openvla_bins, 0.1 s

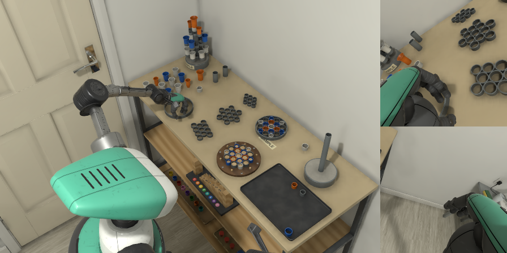R 277 415 1153, 8 70 71, 97 -22 11, 96, tips 15 -12 123, 21 106 124, 4 106 125, -13 107 122, -28 104 102. L -46 -56 1919, 11 69 72, -65 59 -47, 26, tips 15 -26 125, 23 -67 125, 6 -68 126, -10 -40 66, -21 -39 60. Base. Camera 1395, -8 -70 -71

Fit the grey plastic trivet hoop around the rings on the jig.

128 128 128 128 128 128 255 128 128 128 128 128 128 128 128 128 128 128 128 128 128 128 120 125 138 128 123 123 70 128 128 128 128 128 128 128 128 128 128 128 128 128 128 128 128 128 128
